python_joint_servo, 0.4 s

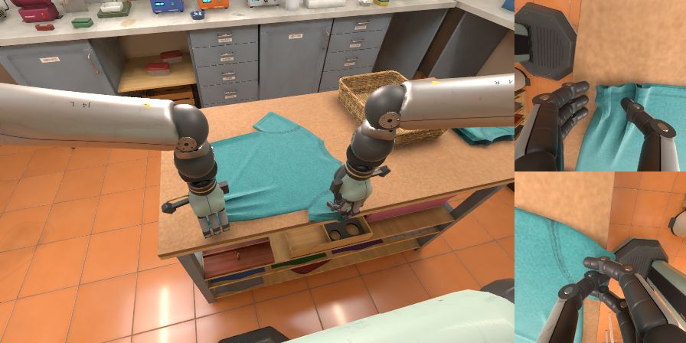R joints 116 61 -129 126 -70 1 -38, 413 -317 38, 0 0 -100, -99 -15 0, 0, tips 0 7 139, 23 -13 138, 0 19 149, -23 -17 138. L joints 103 13 -113 105 -67 7 10, 458 22 28, -1 0 -100, 99 16 -1, 48, tips 0 41 145, 23 -25 147, 0 -25 147, -23 -25 147. Torso joints 665. Base. Camera 130 -20 588, 63 -15 -76, -23 -97 0
right.servo_j([2.019, 1.065, -2.244, 2.190, -1.228, 0.012, -0.667])
right.gripper.move(0.000)
right.move_thumb(0.000, 0.007, 0.139)
right.move_index(0.023, -0.013, 0.138)
right.move_middle(0.000, 0.019, 0.149)
right.move_ring(-0.023, -0.017, 0.138)
left.servo_j([1.793, 0.222, -1.976, 1.837, -1.169, 0.127, 0.180])
left.gripper.move(0.048)
left.move_thumb(0.000, 0.041, 0.145)
left.move_index(0.023, -0.025, 0.147)
left.move_middle(0.000, -0.025, 0.147)
left.move_ring(-0.023, -0.025, 0.147)
torso.move(0.665)
base.move(0.000, 0.000, 0.000)

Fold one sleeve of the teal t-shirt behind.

right.move_thumb(0.000, 0.023, 0.125)
right.move_middle(0.000, -0.010, 0.137)
right.move_ring(-0.023, -0.016, 0.138)
left.servo_j([1.804, 0.226, -1.965, 1.851, -1.179, 0.138, 0.190])
left.gripper.move(0.038)
left.move_thumb(0.000, 0.035, 0.145)
left.move_index(0.023, -0.020, 0.146)
left.move_middle(0.000, -0.020, 0.146)
left.move_ring(-0.023, -0.019, 0.147)
